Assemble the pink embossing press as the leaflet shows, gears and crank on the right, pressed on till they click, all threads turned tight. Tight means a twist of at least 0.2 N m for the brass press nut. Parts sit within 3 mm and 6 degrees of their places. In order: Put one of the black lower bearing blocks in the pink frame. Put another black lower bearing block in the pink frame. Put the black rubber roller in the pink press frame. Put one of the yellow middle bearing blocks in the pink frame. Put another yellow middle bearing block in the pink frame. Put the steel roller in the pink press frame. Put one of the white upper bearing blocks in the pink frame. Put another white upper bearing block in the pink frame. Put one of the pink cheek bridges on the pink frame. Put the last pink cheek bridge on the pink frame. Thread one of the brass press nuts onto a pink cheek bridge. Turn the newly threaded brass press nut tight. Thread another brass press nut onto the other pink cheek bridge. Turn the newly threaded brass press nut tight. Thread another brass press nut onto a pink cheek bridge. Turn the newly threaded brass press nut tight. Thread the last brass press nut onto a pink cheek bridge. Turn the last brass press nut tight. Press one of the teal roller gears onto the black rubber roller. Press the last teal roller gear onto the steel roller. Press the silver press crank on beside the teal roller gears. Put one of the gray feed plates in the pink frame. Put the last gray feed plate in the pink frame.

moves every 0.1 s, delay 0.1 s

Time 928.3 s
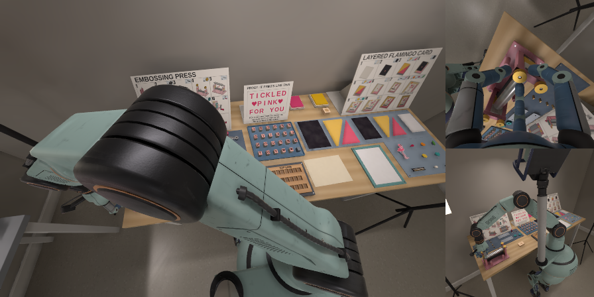C562 R413636278500600499479501598034t500476646i522513647m479512647e488531267

Rt500504500i494496499m505497499
hold
Ri494497499m505497499
R500500500500501500500t500504500i495497500m504498500
Rt500504500i499500500m504498500
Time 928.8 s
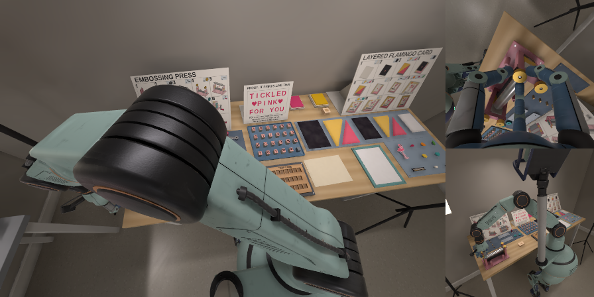C562 R413636278499600500480500598024t500480646i517510647m483509646e488531267

hold
R500500500500501500500t500506498i490494495m508495496
R500500500500506500500t500519489i473484482m524486483
R500500500500511500500t500526484i466480473m531482474
R500500500500513500500t500524485i467483475m531482476
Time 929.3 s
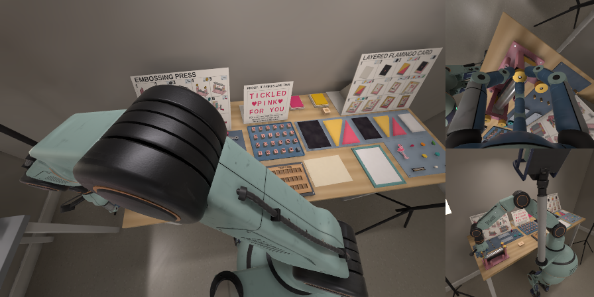C562 R413636278499600500486500599018t500483646i515507646m486509646e488531267

R500499500500514500500
R500499500500513500500i466486476m529481477
R500499500500512500500i466487476m528479477
R500499500500508500500t500524485i463488473m529477474
Rt500527482i460487468m532474469
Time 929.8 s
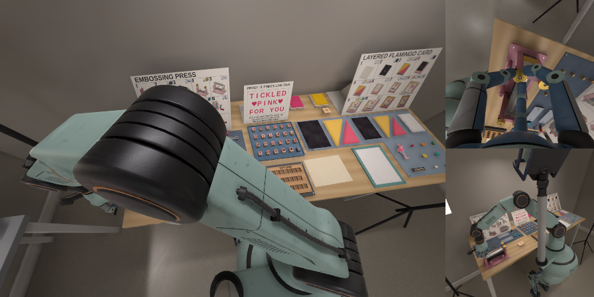C562 R413636278499600499509501600017t500484645i517504646m488511645e488531267

Rt500530479i457486463m534472464
Rt500531478i456485461m535471462
Ri456486461
hold
R501498501
Ri455487461m535470461
hold
Ri455488461m534469461
hold
Rt501531478i454489461
R501497501500503500500
R501497501500507500500t501531478i454490461m535468460
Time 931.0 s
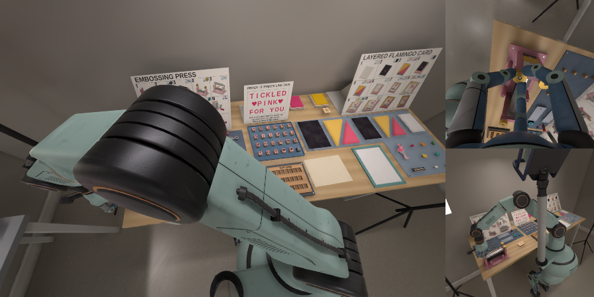C562 R413636278499600500510501599016t500485645i516504645m488511645e488531267

R501498501500510500500
R501498501500512500500
R501498501500510500500t501530479i453491462m534467460
Rt501530478i453493461m533466459
Rt501530479i453494462m532465460
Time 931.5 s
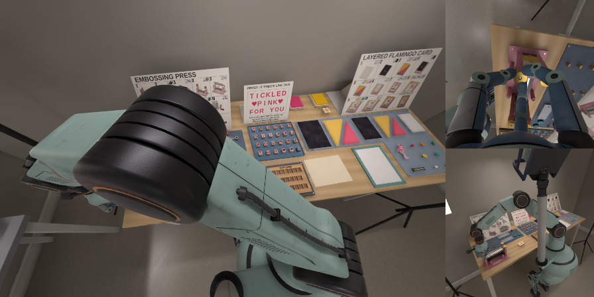C562 R413636278499600500525501597016t500485645i516502645m489512645e488531267

Rt501530479
Rt501530479i452495462m531464461
Rt501517491i469493481m521477482
Rt500500499i499500500m501500500
Rt500498500i502501500m499501500
Rt500497500i503503500m496502500
Rt500492500i507508500m491503500
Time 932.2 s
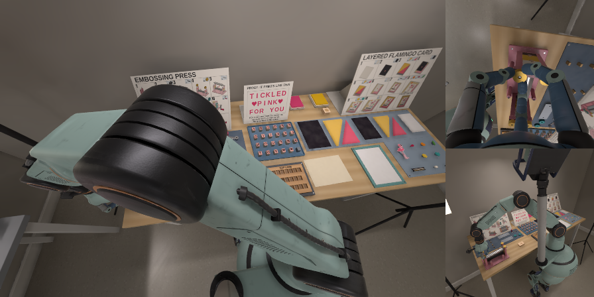C562 R413636278499600500526501597022t500481645i519503646m488514646e488531267

Rt500490501i507509500m489502501
Ri505509500m491501501
Rt500497501i501505501m495499501
hold
Rm499499500
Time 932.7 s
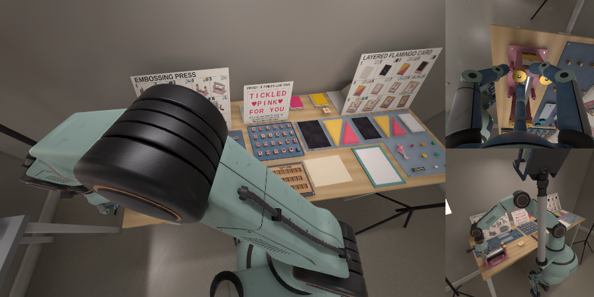C562 R413636278499600500526501596040t500472646i525513647m476514647e488531267

Ri499501500
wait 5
R500501500
hold
hold
hold
R500489500t500496500i504502500m496502500
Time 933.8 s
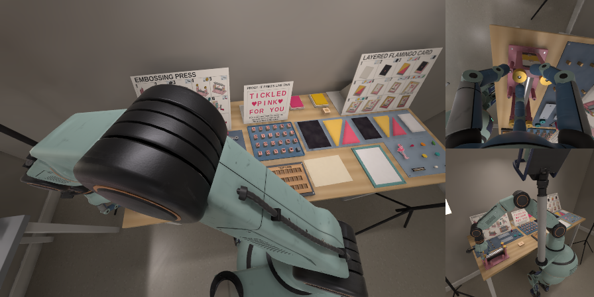C562 R413636278499600500526501596040t500472646i524514647m476514646e488531267

R500476500
R500462500
R501455500500501500500
R506459503500504499500
R514470508500508499500
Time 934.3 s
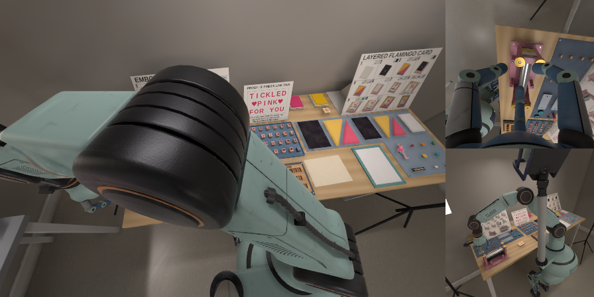C562 R414617279499600500529501596048t500468646i528516647m472516646e495524265

R526488515500515499500
R537503520500521500500
R543512523500524500500
R545515523500525499500
R545517524500526499500
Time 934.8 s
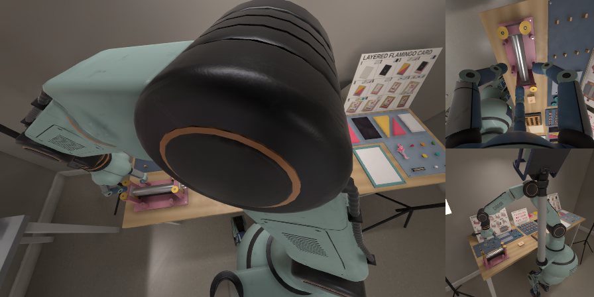C562 R434618289499600499562501578048t500468646i528516647m472516646e508516269

R544517524500525499500
R545517523500525499500
R545517523501525499500
R545517524501526499500
R545516523500525500500
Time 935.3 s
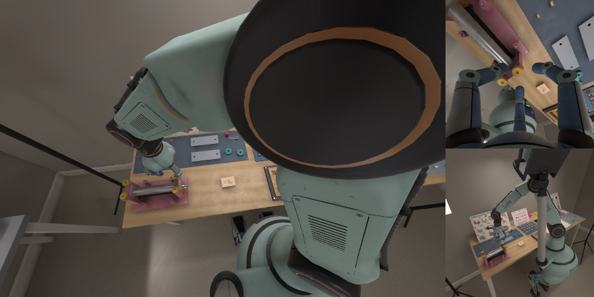C562 R458628303500600499592500540048t500468646i528516647m472516646e519512274

R544516523500525500500
R545517524501526499500
R545517524501526499500
R545517523501525499500
R545517524501525499500
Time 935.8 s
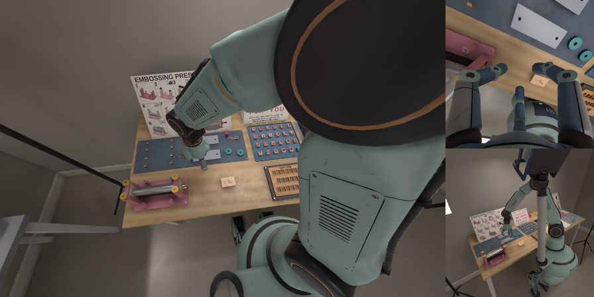C562 R482637316499600500600501493048t500468646i528516647m472516646e528511279

R545517524500525499500
R544517524500526499500
R544517524501526499500
R545517523501525499500
R544518523501525499500
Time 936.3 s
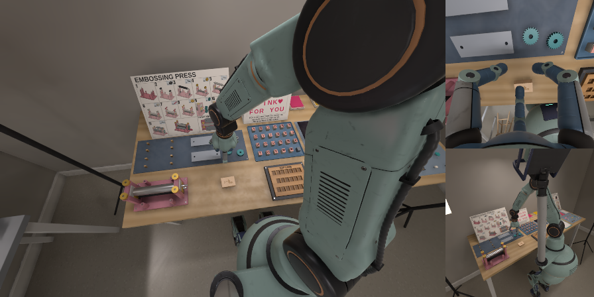C562 R507647329499600499585500447048t500468646i528516647m472516646e534514287

R540520522501523499500
R535522519500520499500
R523522513500513499500
R510520506501505500500
R502512501501501500500
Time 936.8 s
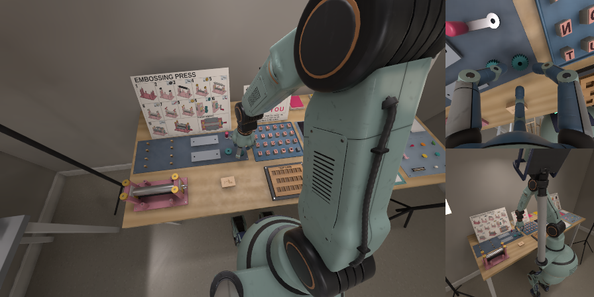C562 R522658338499600500565500424048t500468646i528516647m472516646e537520298

hold
R500500500
hold
R500501500
R500507502
R500513503500500499500
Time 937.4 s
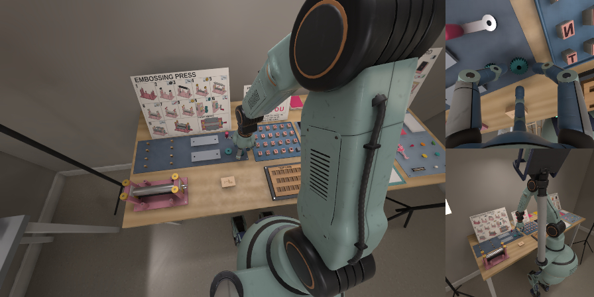C562 R522659338500600500565500424048t500468646i528516647m472516646e537521300

R500514503
R500512501
R500509500
R500505500
R500502500
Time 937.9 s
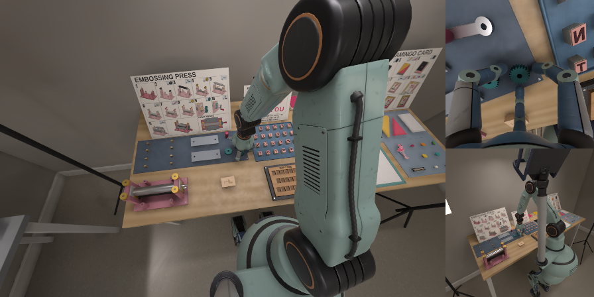C562 R522666339501600500565500424048t500468646i528516647m472516646e535525304

hold
hold
hold
Rt500511500i489494500m510494500
hold
Rt500512500i489494500m510494500
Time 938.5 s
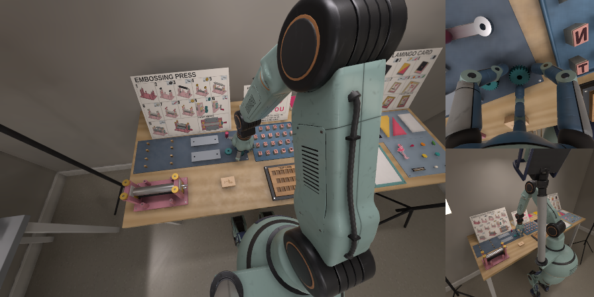C562 R522666339501600500565500424034t500476647i521512647m478513647e535525304

Rt500503499i496497498m504498498
Rt500508496i489493494m511494494
Rt500514493i481489489m519489489
Rt500516492i479488488m521488488
Rm520489489
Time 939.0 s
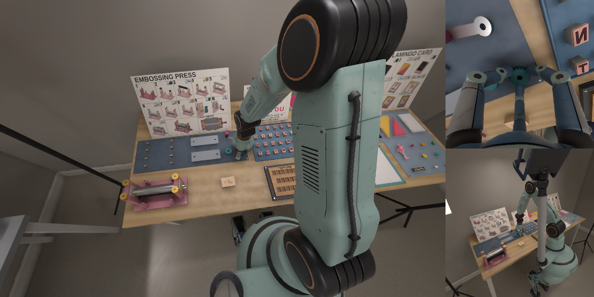C562 R522666339501600500565500424028t500478646i519511646m480511646e535525304

hold
Ri481488489
hold
R500495500
R500487500
R500475500
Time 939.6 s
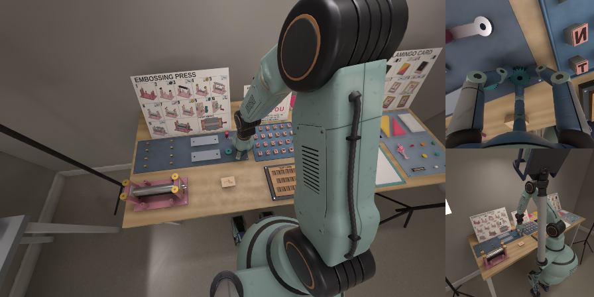C562 R522664339501600500565500424028t500479646i519511646m480511646e536523302

R500463500
R500456500
R499454500
R499461501
R500472501
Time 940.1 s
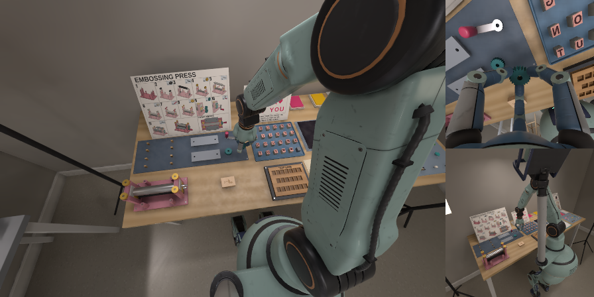C562 R522643339500600501565500424028t500479646i519511646m480511646e541512287

R500482501
hold
hold
hold
hold
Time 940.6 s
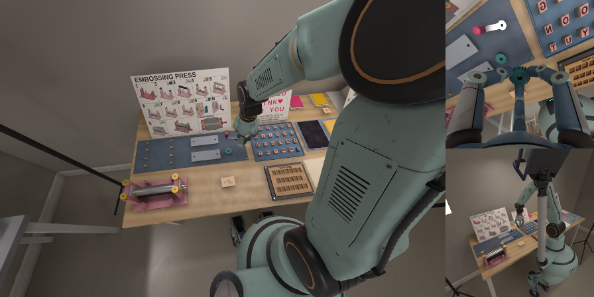C562 R522637339500600500565500424028t500479646i519511646m480511646e542510284

B499501500
B497504500
B493510500
Ri481487489m521490489 B489515500
B485520500
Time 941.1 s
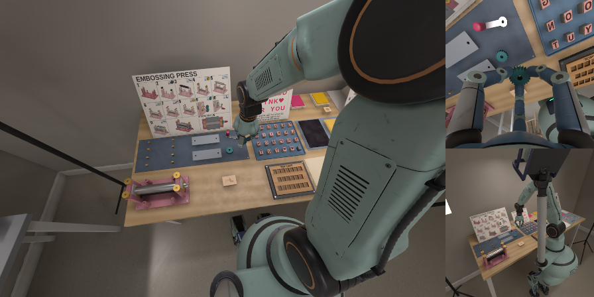C562 R522637339500600500565500424028t500479646i519511646m480511646e542510284

B483524500
B480528499
B478531499
B476533500
B475535500
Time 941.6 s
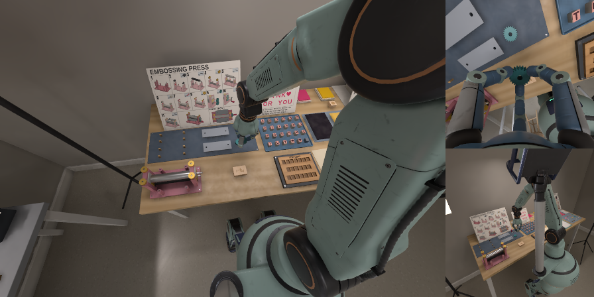C562 R522637339501600500565500424028t500479646i519511646m481511646e542510284

B474537500
B474537499
B474536499
B474535500
B476533500
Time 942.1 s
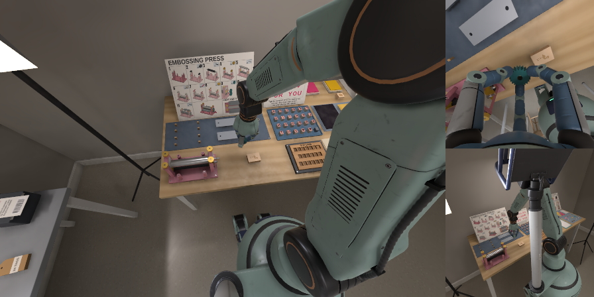C562 R522637339501600500565500424028t500479646i519511646m481511646e542510284

B478531500
B480528500
B483523500
B486519499
B490514499
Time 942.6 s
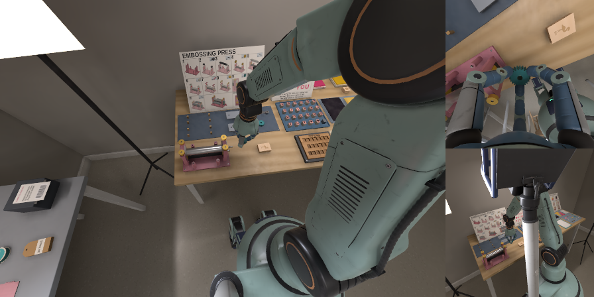C561 R522637339501600500565500424028t500479646i519511646m481511646e542510285

B494509500
hold
hold
hold
hold
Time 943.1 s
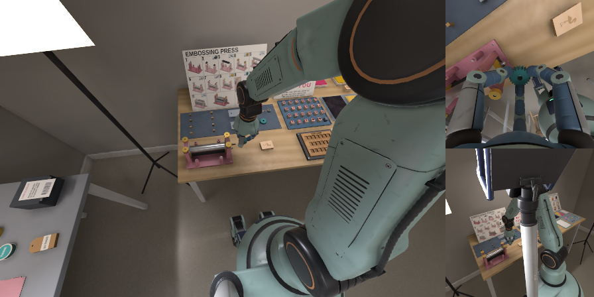C562 R522637339500600500565500424028t500479646i519511646m481511646e542510284

hold
hold
hold
R501502501500491508500
R501505501499482516500
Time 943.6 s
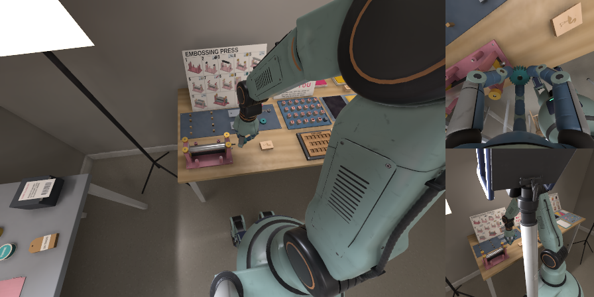C562 R522637339496600500569502428028t500479646i519511646m481511646e543510284

R503507501500477520500
R503508502503475522500
R502508503505474524500
R502508502507473525500
R502508502510474527500
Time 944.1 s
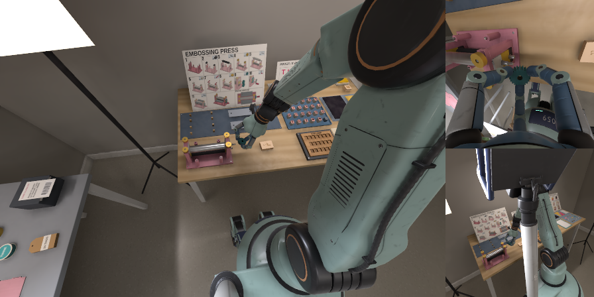C562 R522641339458591493586538467028t500479646i519511646m481511646e550515293

R502509503513475527500
R502509503515477527500
R501510502517478527500i480488489m519489490
R501510501519480527500
R501510502520483527500
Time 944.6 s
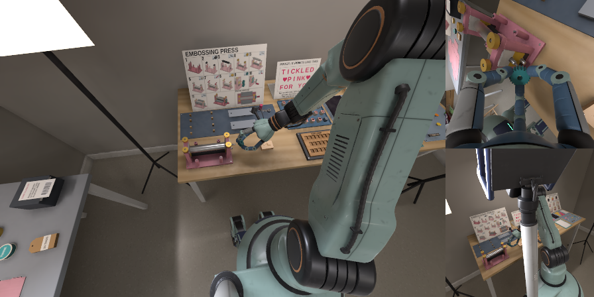C562 R521645340422562489560578517028t500479646i519511646m481511646e561529310

R500512502518487526500
R499516501514491525500
R498521500508495522500
R496524499503498519500
R493521498500500516500
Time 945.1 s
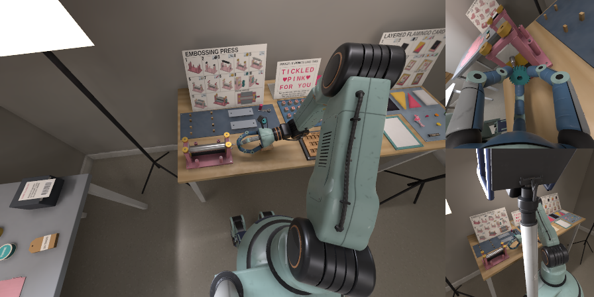C562 R520654341405526486519589541028t500479646i519511646m480511646e571555326

R491515498499500513500
R491508499499500509500
R493504499499500506500
R496501499499501503500
hold
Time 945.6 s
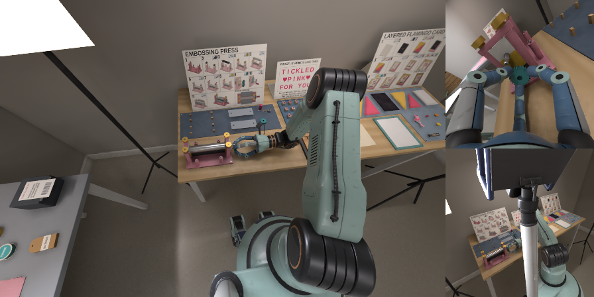C562 R516658340402511486504592539028t500479646i519511646m480511646e571567331

hold
R500501500500499501500
R499501500500499502500
R498501500
R498500500500500501500
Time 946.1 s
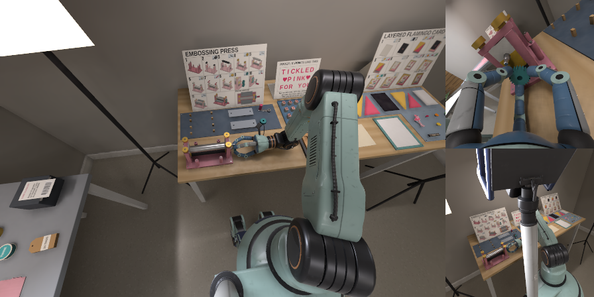C562 R516658340401509485503592539028t500479646i519511646m480511646e570568331

R498500500500500501500
R498500500500500501500
R496500499500500501500
R495500499500500501500
R494500499500500501500i481487489m520490489
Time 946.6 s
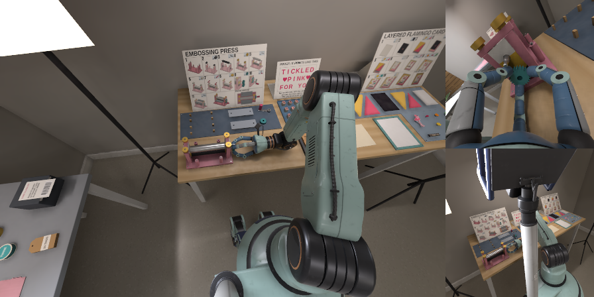C562 R514658340401507485501592539028t500479646i519511646m480511646e569569332

R493500499
R493500499
R494500499
R495500499
R495500499
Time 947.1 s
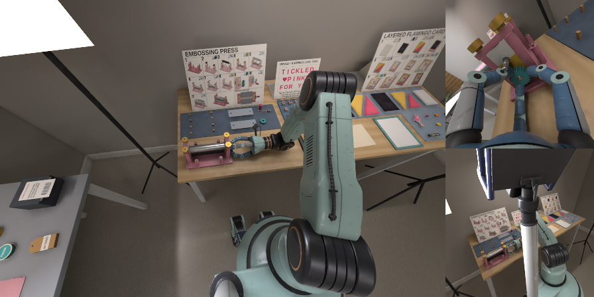C562 R511658340401506485500592539028t500479645i519511646m481512646e567569332

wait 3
R499501500
R502501500
R504500501
R505500501500500500500
R505500501
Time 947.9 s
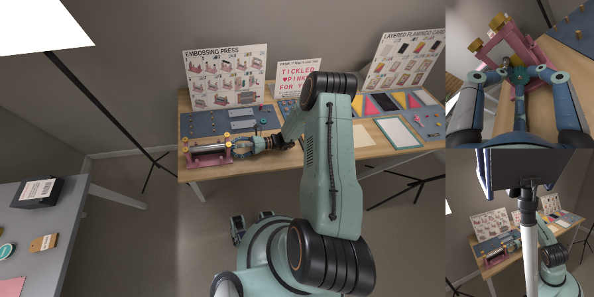C562 R513658340401506485500592539028t500479645i519511646m481512646e569570332

hold
hold
R500500500
R497500499
hold
R498500500
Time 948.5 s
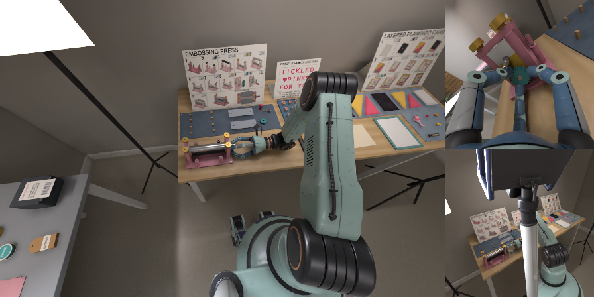C562 R512658340401506485500592539028t500479645i519511646m481511646e568570332

hold
hold
Rt500511495i485491492m515492492
Rt500504499i495497498m505497498
Rt500499500i501500500m499500500
Rt500497500i503501500m498502500
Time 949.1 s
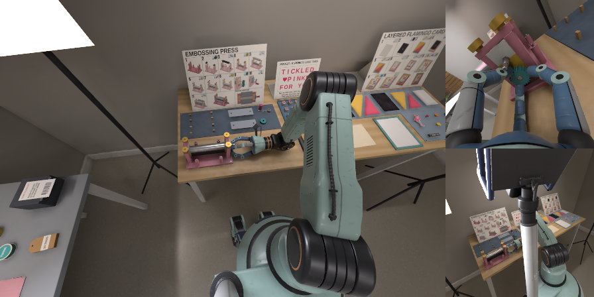C562 R512658340401506485500592539029t500479645i519512646m480512646e568570332

Rt500496500i503501500m498502500
hold
hold
hold
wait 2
R508499501500500497500t500493501i505503500m496502500
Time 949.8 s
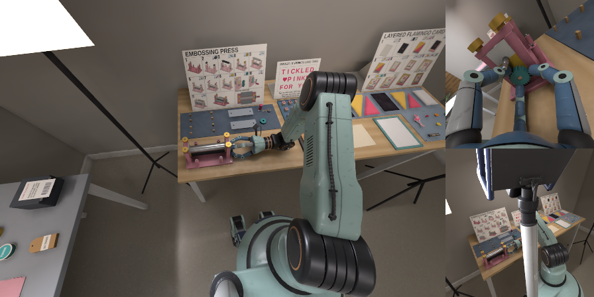C562 R512658340401506485500592539036t500475645i522513646m478514646e568570332

R517497502501500493500t500491501m495502500
R520489503502500487500t500494501
R519482503504499482500t500499500
R516477505509498479500t500501500
R514477509516495479500
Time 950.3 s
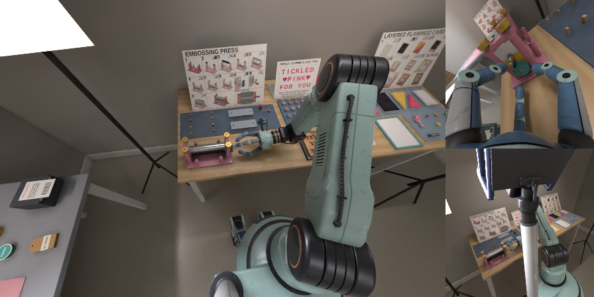C562 R522652342406532486523586546048t500468646i527516646m473516646e570550324

R515483517528487482500
R517492524536480484500
R519496528539475485500
R519497529540470485500
R519498528537467485500
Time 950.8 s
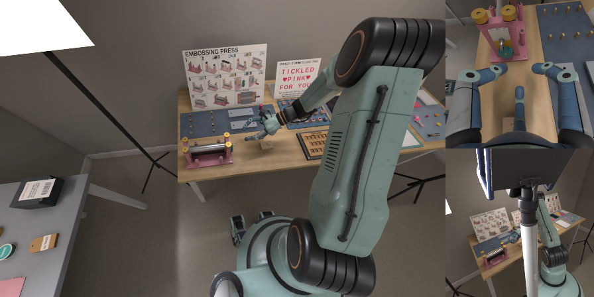C562 R531648354426566489513531594047t500468646i527516646m473516646e565535315

R519498528536465485500
R518499528533463485500
R519498528530460484500
R518498528526459483500
R518499528523457483500
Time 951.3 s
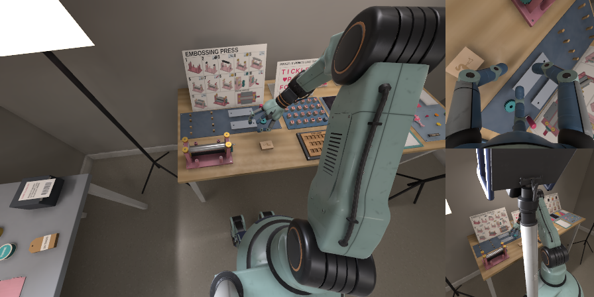C562 R543647370455589493445479581048t500468646i527516646m473516646e561532313

R518500528520455482500
R518501527516455482500
R517503525512457483500
R516508523509460484500
R512517519506467486500
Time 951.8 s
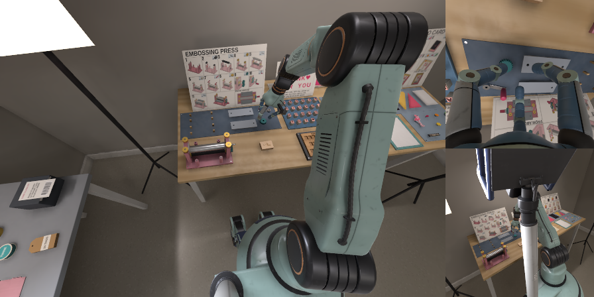C562 R553648385489599498401489508047t500468646i527516646m473516646e556535316

R509524514503476490500
R505526507501486494500
R502522501501494497500
R500513499
R500505499
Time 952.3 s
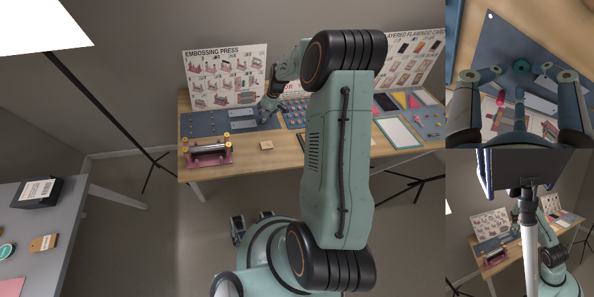C562 R556659389500600500402500482047t500468646i527516646m473516646e554543321

hold
hold
R499506499
R499511498
R499512498
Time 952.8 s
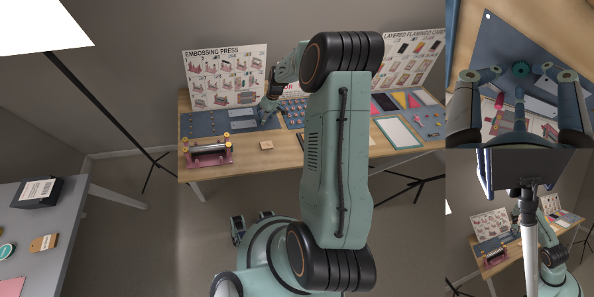C562 R556662388500600500401500483047t500468646i527516646m473516646e554544322

R499511498
R500508499
R500505500
hold
hold
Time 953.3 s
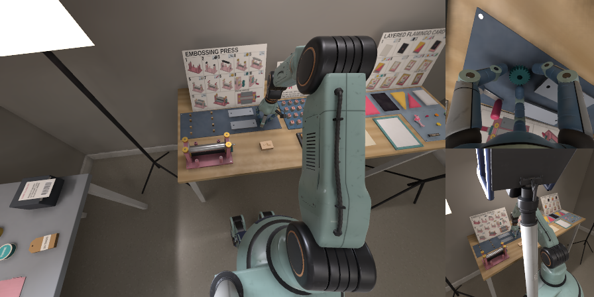C562 R555665388500600500401500483047t500468646i527516646m473516646e554546323

R500500500
hold
Rt500505500i495497500m504498500
Rt500511500i490494500m510495500
Rt500511500i490494500m510495500
Rt500505500i496498500m504497500
Rt500504498i494496497m506496497
Rt500510495i486492492m514492493
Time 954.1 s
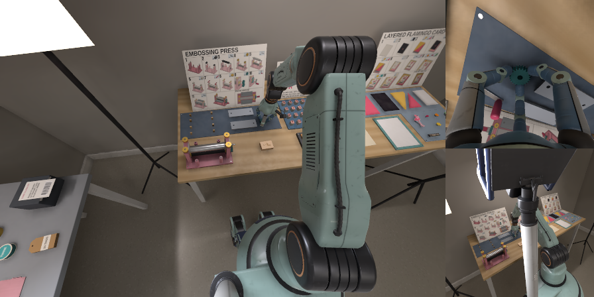C562 R555665388500600500401500483032t500477647i521512647m479512647e554546323

Rt500516492i479488487m521488488
Ri480489489m520489489
hold
Rm518489490
hold
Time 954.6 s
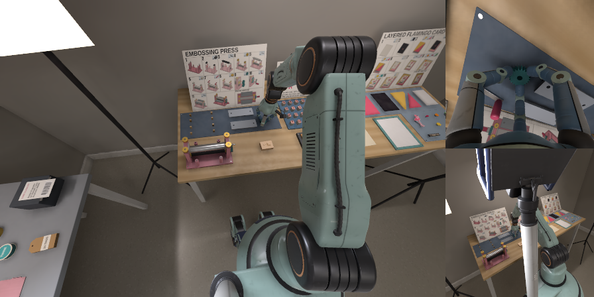C562 R555666388500600500401500483028t500478645i519510645m481511646e554546323

hold
R500490499500501500500
R498479498499502502500
R495474494499505507500
R492475488498508511500
R489481483495512516500
